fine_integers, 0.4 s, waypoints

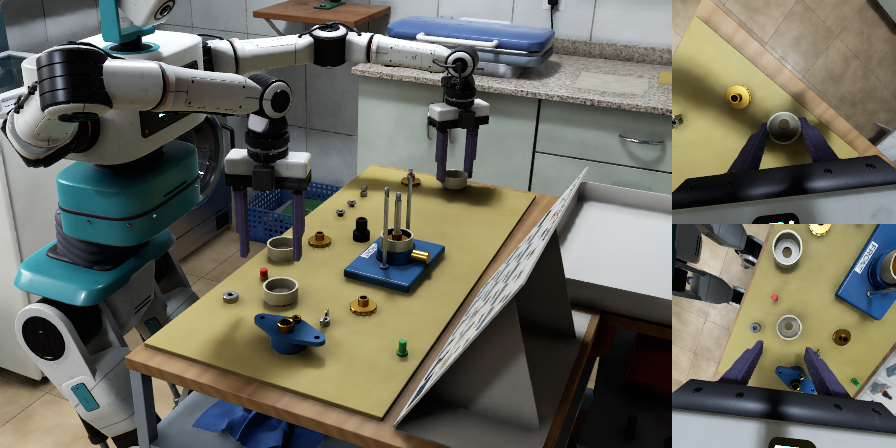R 409 -155 119, 0 0 -100, 98 21 0, 77. L 576 479 44, 0 0 -100, 74 67 0, 59. Base. Camera 915 -1215 713, -31 85 -42, 94 35 1
40922,-15528,11881,19686,24434,-37,7652,57597,47914,4440,12680,28738,-6,5857,0,0,0

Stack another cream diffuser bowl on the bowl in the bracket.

40901,-15555,11890,19685,24434,-29,7652,57355,41449,9912,14539,27879,-46,4865,0,6,1
